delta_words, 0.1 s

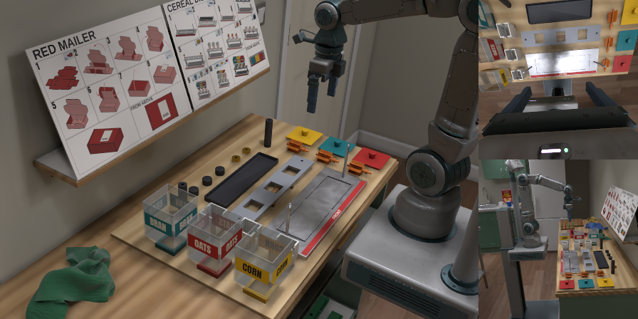R 235 584 1223, 0 100 0, 54 0 84, 110. Base. Camera 967, 2 54 84, 100 -4 0

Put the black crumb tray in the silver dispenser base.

R down 26 B500500500
